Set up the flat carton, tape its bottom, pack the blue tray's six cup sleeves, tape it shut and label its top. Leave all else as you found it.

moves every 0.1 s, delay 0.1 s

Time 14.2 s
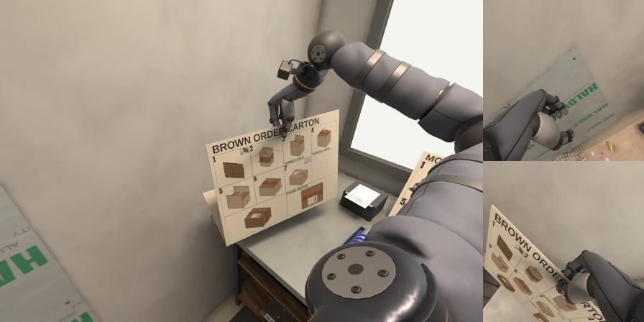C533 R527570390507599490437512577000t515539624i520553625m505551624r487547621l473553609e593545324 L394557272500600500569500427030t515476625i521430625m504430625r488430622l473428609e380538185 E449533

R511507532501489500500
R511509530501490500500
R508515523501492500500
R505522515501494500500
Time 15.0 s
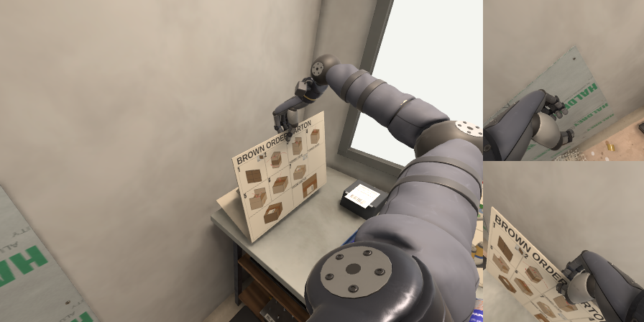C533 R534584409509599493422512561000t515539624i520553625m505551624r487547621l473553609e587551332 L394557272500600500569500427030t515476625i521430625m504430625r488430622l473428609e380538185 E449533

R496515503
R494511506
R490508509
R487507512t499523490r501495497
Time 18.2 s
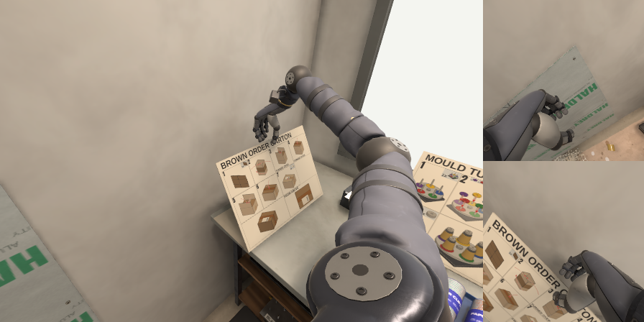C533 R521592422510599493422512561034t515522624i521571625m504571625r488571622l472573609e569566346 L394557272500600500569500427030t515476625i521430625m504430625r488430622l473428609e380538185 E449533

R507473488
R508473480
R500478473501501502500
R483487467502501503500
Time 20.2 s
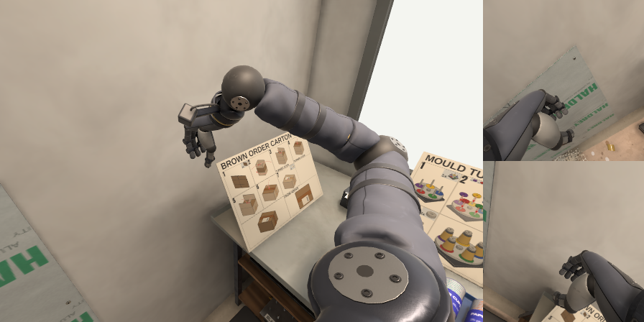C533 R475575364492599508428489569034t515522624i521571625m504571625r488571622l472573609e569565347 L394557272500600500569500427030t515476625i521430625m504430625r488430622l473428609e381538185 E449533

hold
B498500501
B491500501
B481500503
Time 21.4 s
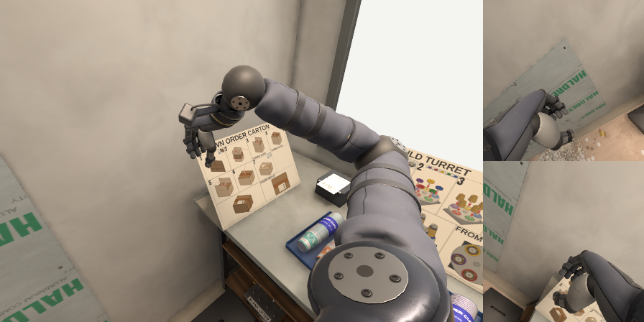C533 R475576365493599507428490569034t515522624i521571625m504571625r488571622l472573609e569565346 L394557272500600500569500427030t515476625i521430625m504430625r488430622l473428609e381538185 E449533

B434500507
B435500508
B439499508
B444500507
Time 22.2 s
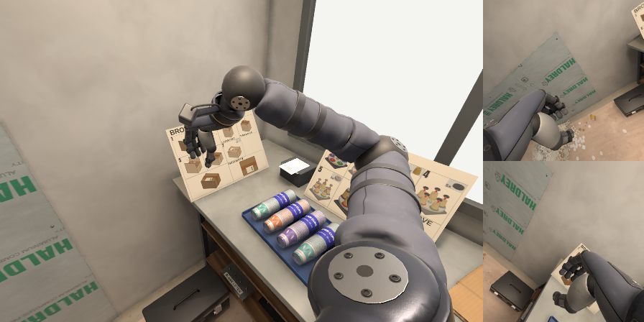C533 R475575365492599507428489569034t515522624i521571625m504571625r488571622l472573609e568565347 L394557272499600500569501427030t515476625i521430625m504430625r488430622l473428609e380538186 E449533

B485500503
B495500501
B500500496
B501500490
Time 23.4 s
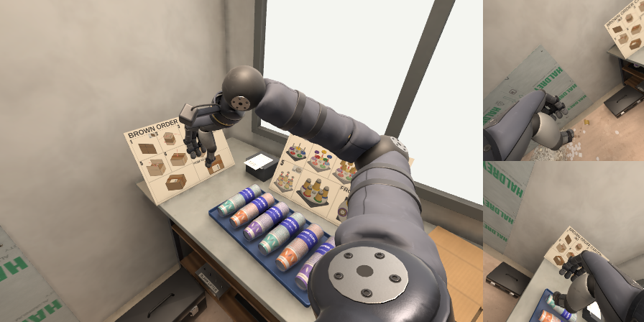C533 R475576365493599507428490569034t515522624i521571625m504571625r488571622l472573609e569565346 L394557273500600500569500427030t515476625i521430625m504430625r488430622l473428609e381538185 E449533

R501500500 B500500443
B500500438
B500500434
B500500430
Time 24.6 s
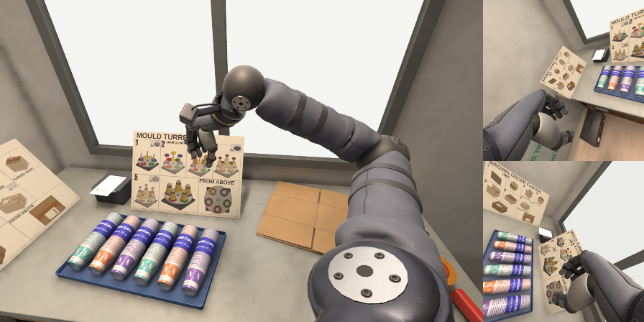C533 R475576365493599507429490569034t515522624i521571625m504571625r488571622l472573609e570565346 L394557273500600500569500427030t515476625i521430625m504430625r488430622l473428609e381538186 E449533

B500500416
B500500416
B500500417
B500500418
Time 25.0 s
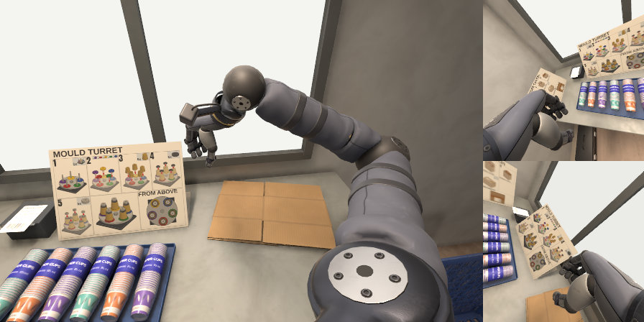C533 R475576365493599507429490569034t515522624i521571625m504571625r488571622l472573609e570565346 L394557273500600500569500427030t515476625i521430625m504430625r488430622l473428609e380538186 E449533

B500500421
B500500423
L500500499 B500500425
B500500428
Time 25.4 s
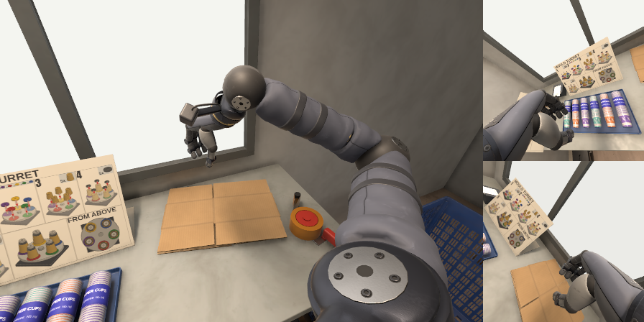C533 R475576365493599507429490569034t515522624i521571625m504571625r488571622l472573609e569565346 L394557273500600500569500427030t515476625i521430625m504430625r488430622l473428609e380538186 E449533

B500500432
B500500436
R499500499 B500500440
B500500444
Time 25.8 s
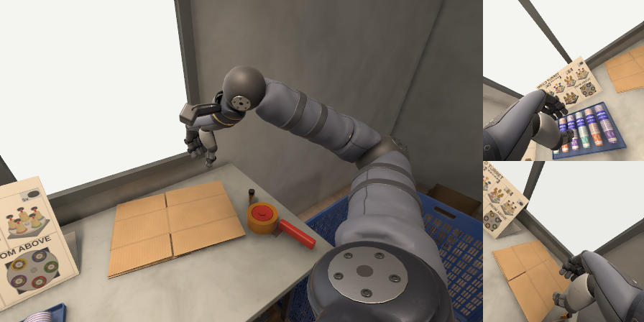C533 R475576365493599507429490569034t515522624i521571625m504571625r488571622l472573609e569565346 L394557273500600500569500427030t515476625i521430625m504430625r488430622l473428609e380538186 E449533

B500500448
L500500499 B500500453
B500500459
B500500464
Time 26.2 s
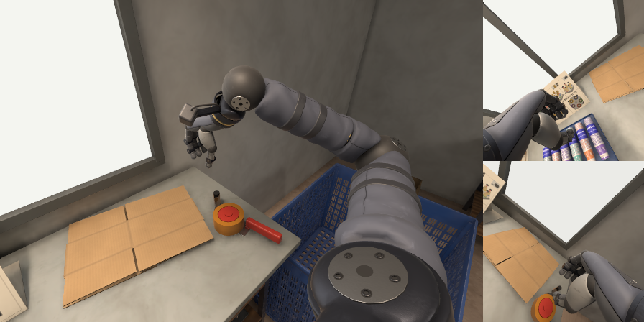C533 R475576365493599507429490569034t515522624i521571625m504571625r488571622l472573609e569565346 L394557273500600500569500427030t515476625i521430625m504430625r488430622l473428609e380538186 E449533

R499499499 L499500499 B500500470
B500500475
B500500481
R499500500500499500500 L500500499 B500500487
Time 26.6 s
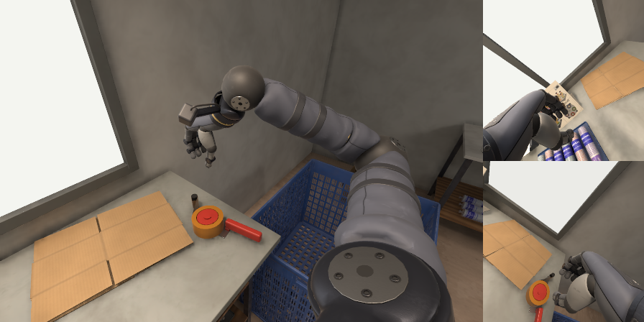C533 R475576365493599507429490569034t515522624i521571625m504571625r488571622l472573609e569565346 L394557273500600500569500427030t515476625i521430625m504430625r488430622l473428609e380538185 E449533

B500500493
L499500499
L499500499
hold
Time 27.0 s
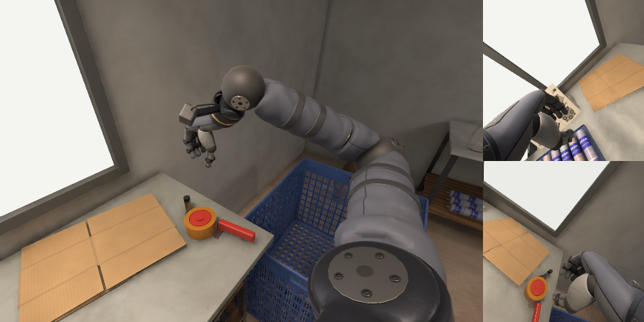C533 R475576365492599507428490569034t515522624i521571625m504571625r488571622l472573609e569565346 L394557272500600500569500427030t515476625i521430625m504430625r488430622l473428609e380538185 E449533

hold
hold
E506501
E527506
E558514
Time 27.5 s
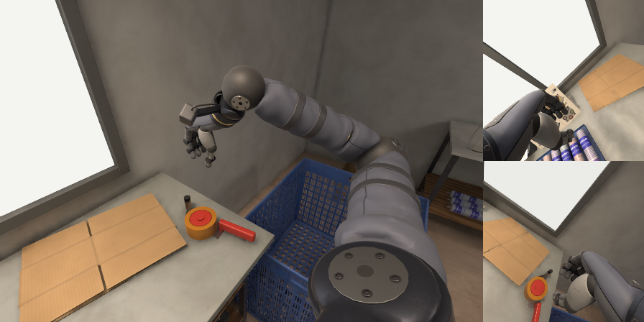C533 R475576365493599507429490569034t515522624i521571625m504571625r488571622l472573609e569565346 L394557273500600500568500427030t515476625i521430625m504430625r488430622l473428609e380538186 E449533

E592522
E618529
E632532
E632532
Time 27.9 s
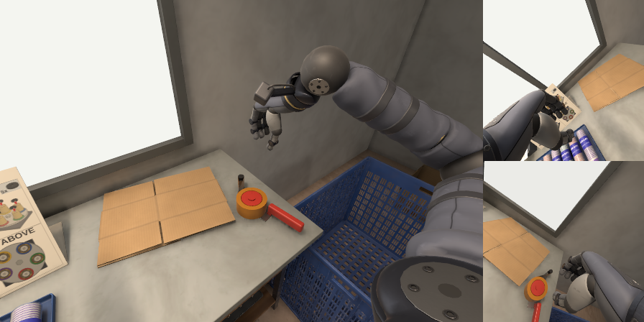C538 R522574365495599509455490589034t515522624i521571625m504571625r488571622l472573609e605563316 L415555305500600500541500409030t515476625i521430625m504430625r488430622l473428609e373536227 E468537

E618528
E590521
E554513
hold
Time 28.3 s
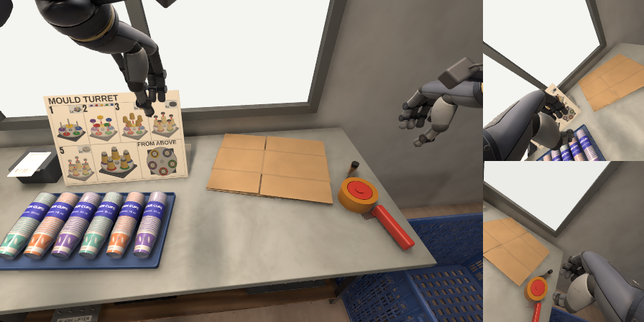C545 R589571335501599510506490599034t515522624i521571625m504571625r488571622l472573609e635561251 L466552337500600500489500401030t515476625i521430625m504430625r488430622l473428609e391533291 E498545

hold
hold
hold
hold
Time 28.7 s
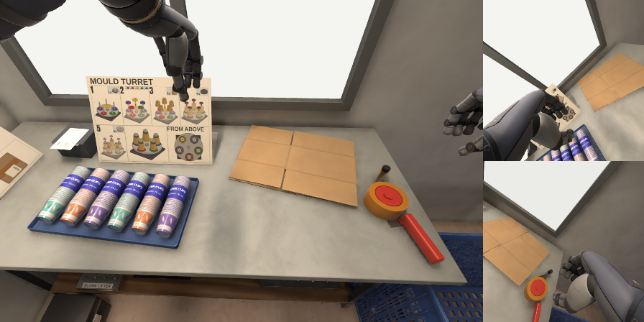C546 R598570327502599510515490598034t515522624i521571625m504571625r488571622l472573609e637560239 L476552340500600500480500402030t515476625i521430625m504430625r488430622l473428609e397533301 E504546

hold
R493515508499499501500t500496500i500505500m500505500r500505500l500505500 L506515508499504500500
R486530517498499502500t500488500i500512500m500512500r500511500l500512500 L512530516499509499500
R482539524497499502500r500511500 L516540522498512499500
R480542525496498502500 L517543525498513499500
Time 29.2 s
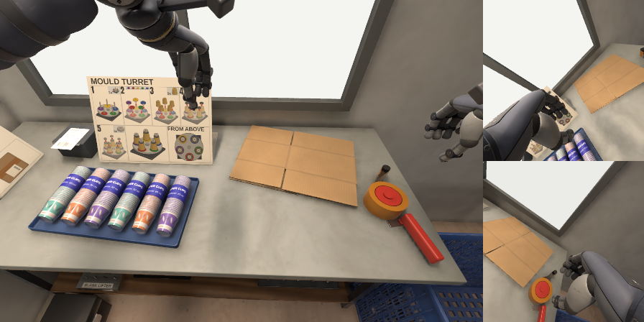C546 R595577331500600509514491599044t515518624i521577625m504577625r488577622l472579609e636563243 L478558343500600499474500404030t515476625i521430625m504430625r488430622l473428609e397537303 E504546

R479543525497498503500 L518544524498513499500
R480543524497499503500 L518543523499513499500e510524510
R480543523497499503500 L519543523499513499500e511521509
R479544524497498502500 L519544523498513499500
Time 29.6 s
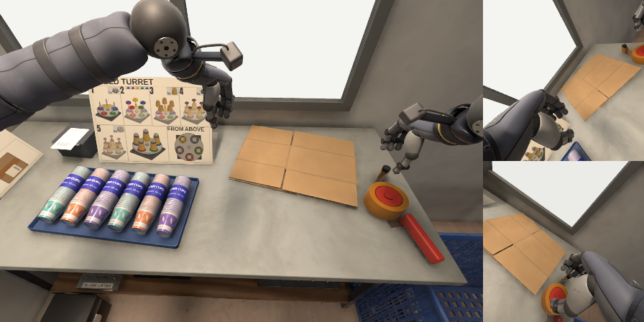C546 R585598342495600502512498599058t515510624i521583625m504583625r488583622l472585609e632573254 L487580355501600496453496412030t515476625i521430625m504430625r488430622l473428609e401548307 E504546

R479544525497498502500 L518544524498513499500
R480543525497499503500 L518544524499513499500
R480542524498499503500e482519520 L518543524499513498500
R481543522498498502500 L519543523499513498500
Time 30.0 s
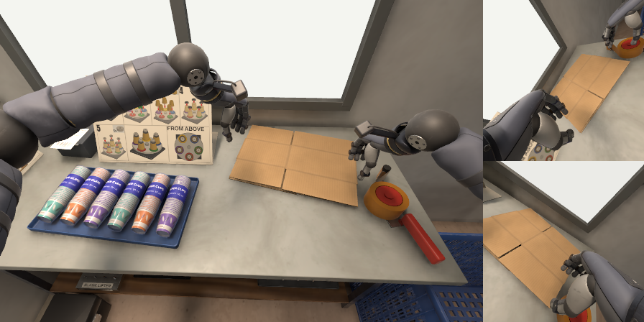C546 R575617353491600497509504599058t515510624i521583625m504583625r488583622l472585609e625583264 L496599365500600492436494423030t515476625i521430625m504430625r488430622l473428609e408558311 E504546

R485546518498499502500 L519544523499513499500
R490547512 L519544524498514499500
R496538505500500500500 L519543524498513499500
R499526501 L518543522499512499500
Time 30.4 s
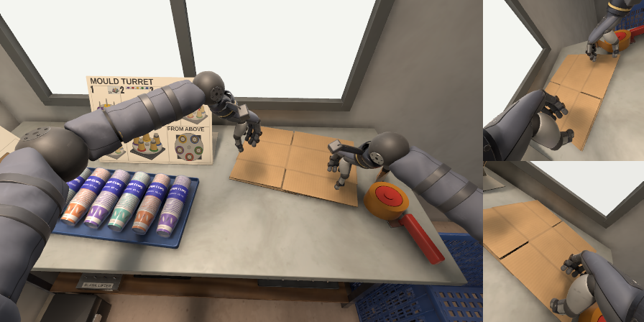C546 R569638360489599493508507599058t515510624i521583625m504583625r488583622l472585609e617592270 L504619375500599488421493439030t515476625i521430625m504430625r488430622l473428609e422570315 E504546

R500513500 L513545516500510499500
L508546510500506499500
L504537506e520514498
L501525502
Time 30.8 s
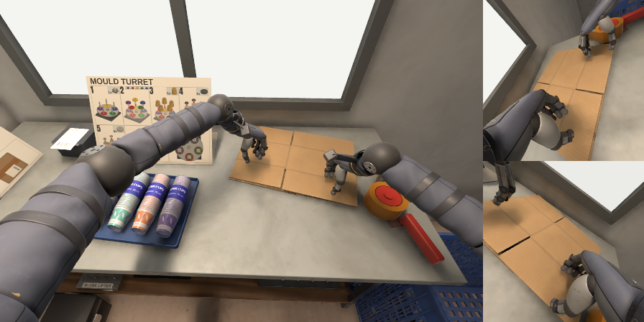C546 R569643360489599494508507599058t515510624i521583625m504583625r488583622l472585609e616595270 L509637382500599487415493449030t515476625i521430625m504430625r488430622l473428609e438580316 E504546

L500512500501500500500
hold
hold
hold
L499500500
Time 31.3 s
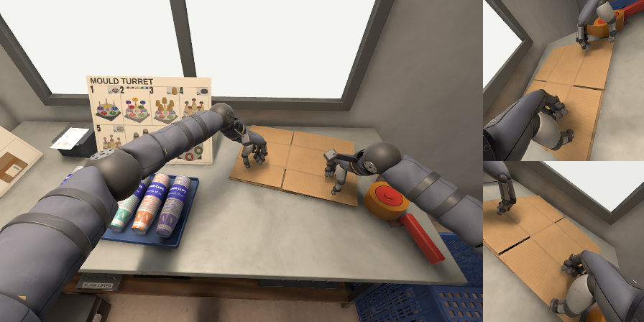C546 R569643360489599494508507599058t515510624i521583625m504583625r488583622l472585609e616595270 L509643382500599488414493449030t515476625i521430625m504430625r488430622l473428609e441582315 E504546

hold
R500505500 L500505500
R501515501 L501515501
R501519501 L501519501
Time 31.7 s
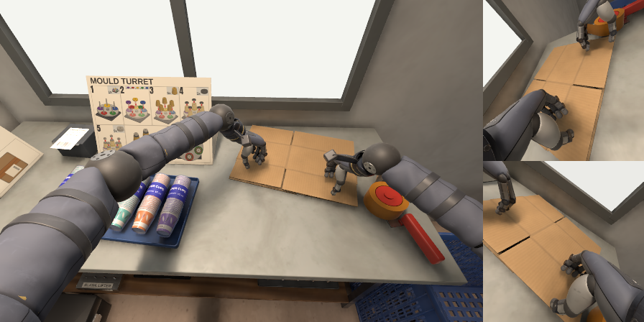C546 R569644360489599494508507599058t515510624i521583625m504583625r488583622l472585609e616595270 L509645382500599488414494449030t515476625i521430625m504430625r488430622l473428609e441583315 E504546

R500516501 L501517501
R499512499500499500500 L500511498
R499510496500498500500 L498508492500498501500
R499510493499496500500m500501501 L497509487499496501500m500499501
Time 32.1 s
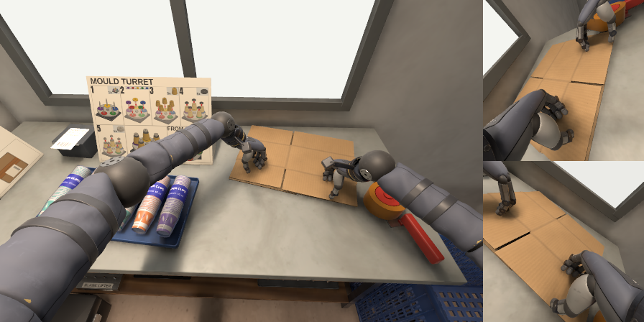C546 R570649361489599496507505600058t515510624i521583625m504583624r488583622l472585609e615598270 L509650383500599489415494448030t515476625i521431625m504431624r488430622l473428609e444586315 E504546

R499510492498495501500 L496509483499496501500
R499509491497495501500m500499502 L496509480498496501500m500499502
R499509490496495500500m500498502 L496509479498495501500
R499510490497494500500m500497502 L496509479498495501500e479499497
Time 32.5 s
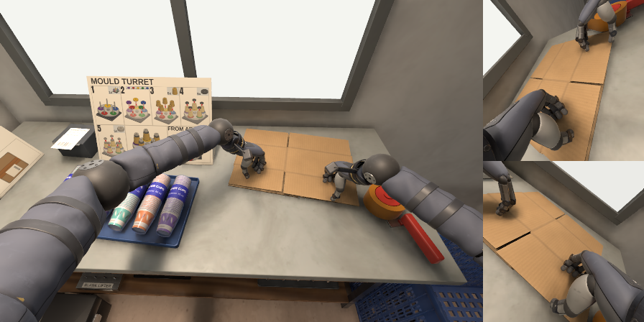C546 R570649359490599496500504600060t515510624i521583625m504586624r488583622l472585609e617597268 L508650376502599489419495442029t515476625i520431625m504432624r488430622l473428609e434587314 E504546

R499510490497494501500m500495502 L496509478498495501500i501500500m500498502
R499510490496494501500 L496509479497495501500
R499510491496495501500m501494502 L496509479497495501500
R499511491496495501500m501493501 L496509479497495501500m500497503
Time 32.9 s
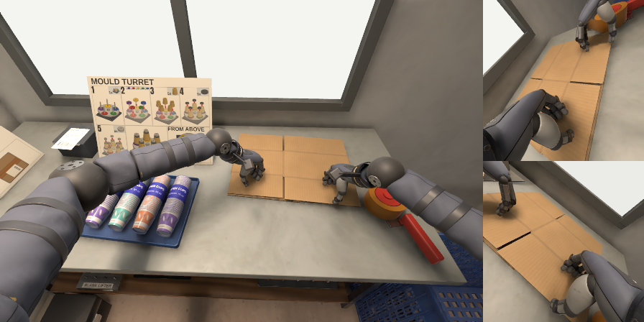C546 R570649357491599496492503600060t515510624i521583625m503587625r488583622l472585609e619596266 L507650369503599490423496436029t515476625i521431625m504432624r488430622l473428609e425586313 E504546

R498511490496494500500m501493501 L496509479497495501500
R498511490496494500500m501493501 L496509479498495502500
R498511490496494501500m501493501 L496509478497495502500
R498510491495495501500 L497509480497495501500m501497502
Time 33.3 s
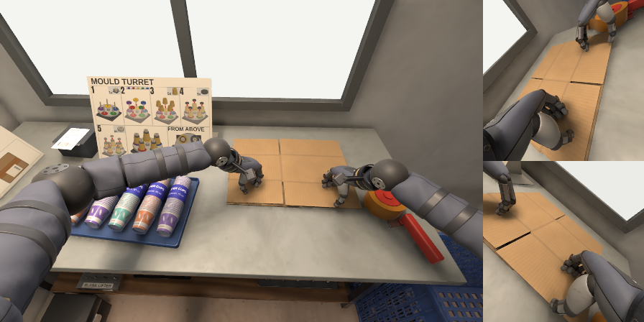C546 R570649354491600496484503599059t515510624i521583625m504584625r488583622l472585609e620595264 L506650361503599490429496430030t515476625i521431625m504431625r488430622l473428609e419586311 E504546

R498508491495496500500m501494502 L497507482497495501500
R499503493496497500500 L497502486497497501500
R499495495m501497502 L498494492
R500487497 L500486497e497490503
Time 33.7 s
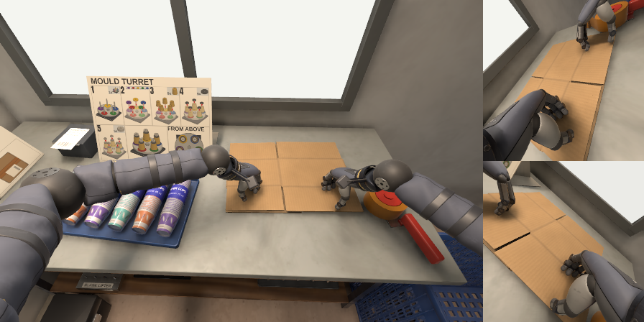C546 R569649351492599493479505598057t515510624i521583625m504580626r488583622l472585609e621594263 L505650354503599489433494426031t515476625i521431625m504429626r488430622l473428609e415587309 E504546

R500479500m500502499e504488503 L501479499m500501500e498487505
R500482500m499504498 L499482500m500502499e498489503
R500491499
Rm500503499 L500499500
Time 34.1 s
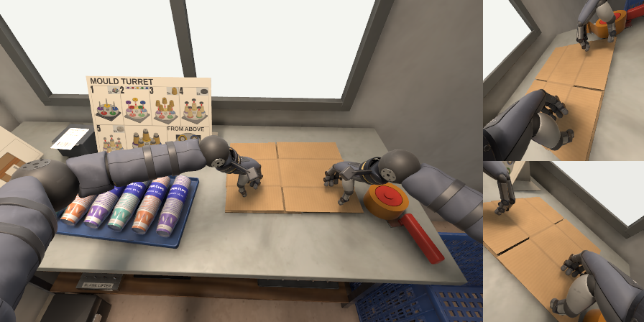C546 R569642351491599491479507597058t515510624i521583625m504581625r488583622l472585609e622590264 L505642354503599488433493426030t515476625i521431625m505430626r488430622l473428609e414583310 E504546

Lm499501499
Rm500501500
hold
R501500502501499500500 L497499501500499501500t500495500i500503500m500504500r500504500l500504500
R508498510504495501500 L487497509500494504500i500504500m500505500r500505500l500505500
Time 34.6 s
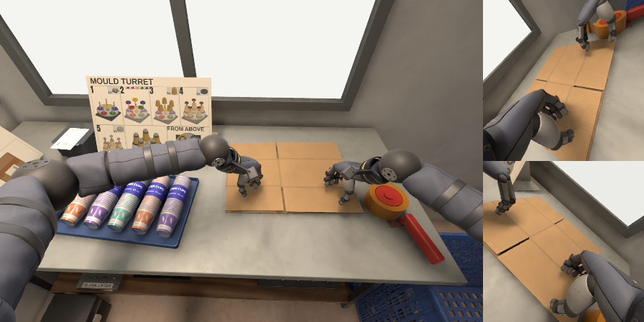C546 R569642350491599491479507597059t515510624i521583625m504584625r488583622l472585609e623590263 L505642354503599488433493426030t515476625i521431625m504431625r488430622l473428609e414582310 E504546

R517496518508491502500 L476495519501490508500t500495500i500504500m500505500r500505500l500505500
R523495524512488503500 L469495524501487510500t500495500i500504500m500505500r500505500l500505500
R525495527513487503500 L466496525501486511500t500496500i500504500m500505500r500505500l500505500
R526497527513487503500 L466504526501486511500t500495500i500504500m500505500r500505500l500505500
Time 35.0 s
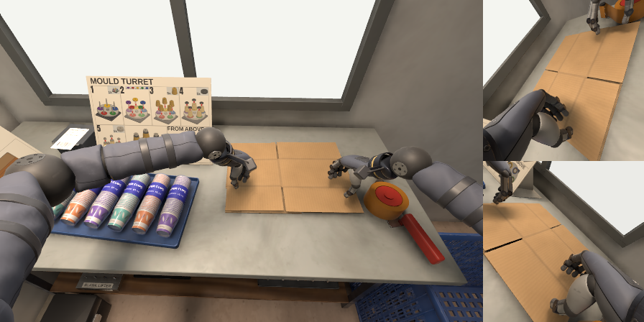C546 R575640358489599501467495594059t515510624i521583625m504584625r488583622l472585609e623589263 L495641361495599488444487418019t515470625i521436625m504437625r488436622l472434609e413579310 E504546

R525500528513486502500 L469512524500487511500t500495500i500505500m500505500r500505500l500505500
R525506528514487502500 L475514519500490509500t500495500i500505500m500505500r500505500l500505500
R525510526513488502500 L482512514501493507500t500495500i500505500m500505500r500505500l500505500e506497503
R520510520510490502500 L491507507t500495500i500505500m500505500r500505500l500505500e504498502
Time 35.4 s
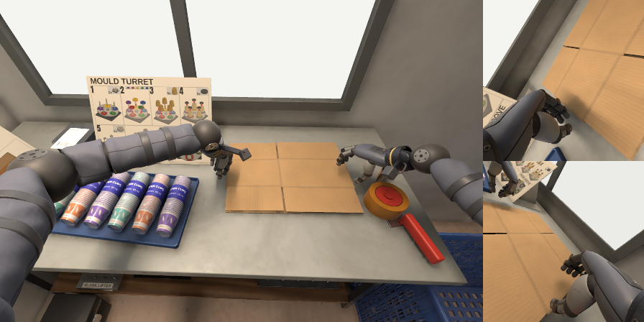C546 R586640371483597518449476583059t515510624i521583625m504584625r488583622l472585609e620592266 L481644371482597487464481409006t515464625i521441625m504443625r488443622l472441609e414578311 E504546

R513507514507492501500 Lt499495500i500505500m500505500r500505500l500505500
R506503507504496500500 L499500499500499500500i500505500
Lt500495498i499503499m500502499
R500500499 L500500500t502485494i499507497m501504498
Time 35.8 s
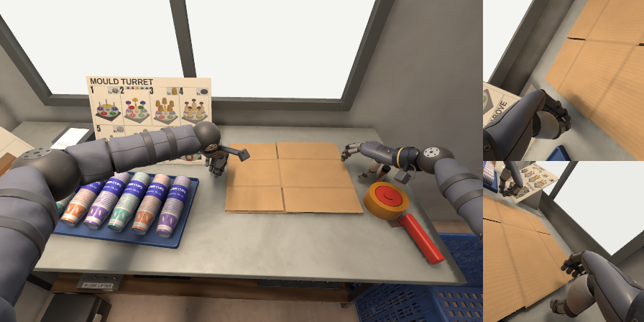C546 R592643378478594526441466573059t515510624i521583625m504584625r488583622l472585609e614597271 L479646373479597486468480408000t515459625i522447626m504449626r488449622l472447609e415578311 E504546

Lt502483493i499508496m501504498
Lt501493498i500504499m500502500
Lt501497500i500502500m500501500
R499505500 L501504499t500498499i500502499
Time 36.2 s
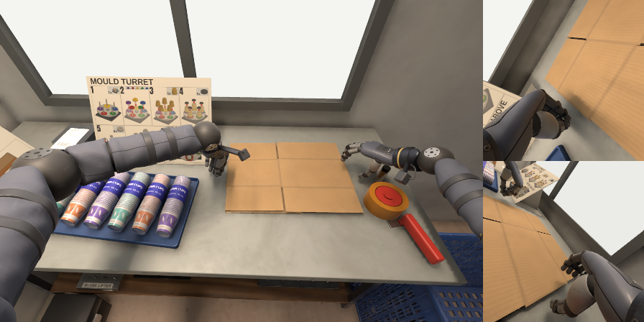C546 R592643378478594526441466573059t515510624i521583625m504584625r488583622l472585609e614597271 L479646373479597486468480407000t515456624i522447626m504450626r488449622l472447609e415578312 E504546

R498512500 L503512499
R496517500 L504517500t500497499
R496517500 L505516500t500496499
R495512500501500500500 L505512500
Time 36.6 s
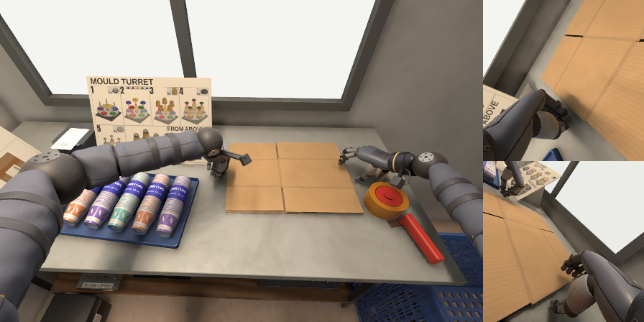C546 R591649378478594526441466573059t515510624i521583625m504584625r488583622l472585609e612599272 L480651373479597486468480407000t515457624i522447625m504450625r488449622l472447609e417580311 E504546

R493505500 L505506500
R491505499 L505505499
R492504500t502500501 L505506500500501499500
R494501501 L503506500499501497500t501496498
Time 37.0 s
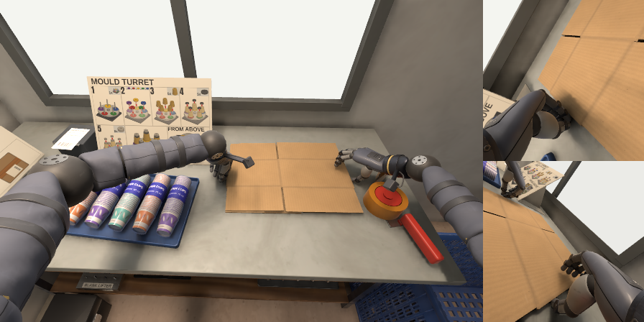C546 R589650378479594527441466573058t513510624i521583625m504584625r488583622l472585609e611601272 L482653373480597487468481407000t514457624i521449624m504450625r488449622l472447609e420582312 E504546

R495498501t504500501 L501506499499500495500i500499501
R496495500 L500506498500500494500
R496492500 L499506498499500493500t501495498i500497501
R496492500500500501500t505504500 L499506497499500492500i501497501
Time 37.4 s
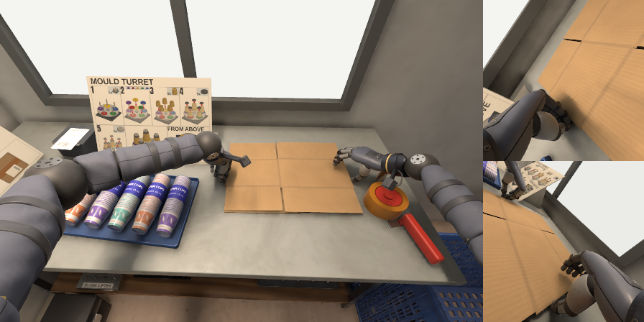C546 R587649378479594527441466573061t513507625i521583625m504584625r488583622l472585609e612600272 L482653373487598487466484407000t514459624i521451624m504451625r488449622l472447609e417583311 E504546

R495492501500500502500t505505500 L499506495499500490500t501495498i501497501
R494493501 L499506495499500489500i501497501
R493494501500500502500t506507500 L500507494499501490500t500496499
R492496501500500503500t507509500 L501507494499501492500
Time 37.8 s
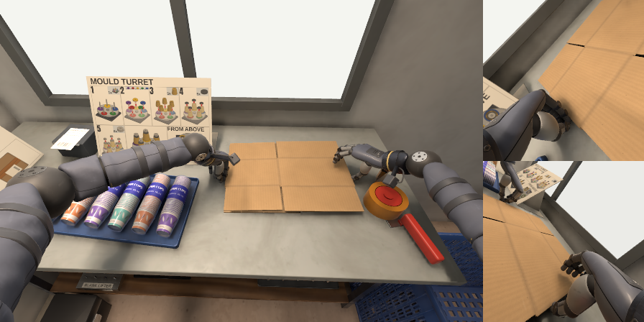C546 R586646378478594527441465573063t512505624i521583625m504584625r488583622l472585609e613599271 L482653373502599487464488407000t514459624i521450624m504452624r488449622l472447609e411585308 E504546

R490498501t508511500 L502507495499500494500
R488499501t510512500 L503507496499500496500
R486499501499500502500t512514500 L503507496498501497500
R487499501t514516500 Lt502485494i500502499m500501500
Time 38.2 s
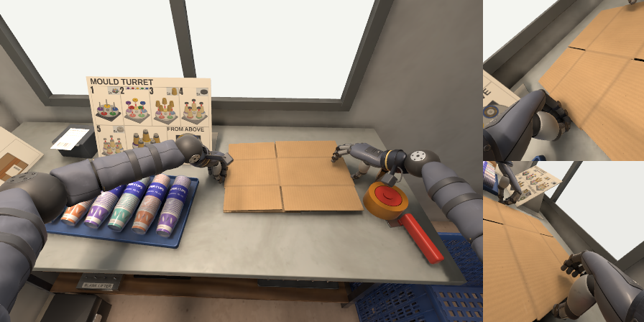C546 R584645378477593527442464573065t508503623i521583625m504584625r488583622l472585609e612599271 L481653373508599487463491407000t514459624i521451624m504452623r488450621l472447609e408586306 E504546

Rt516518500 L504507496499500498500t503473488i500508497m500504499
Rt518519500 Lt505468484i499510495m500505497
R490500500t519520500
Rt520521500 Li498509496m501505498
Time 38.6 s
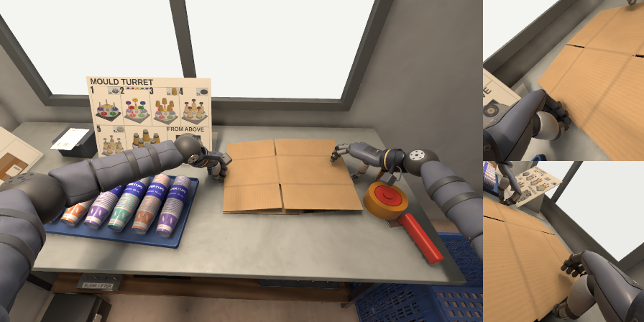C546 R584644378476593527441464573065t508504623i521583625m504584625r488583622l472585609e612599272 L481654373509599487463491407000t513456623i521453623m504453623r488451621l472447609e407587306 E504546

Rt521522499
R492498501500501505500t521523499 L506506496
R493493501500501511500t521524498 Lt506470486i499511495
R494489501500500515500t521524498
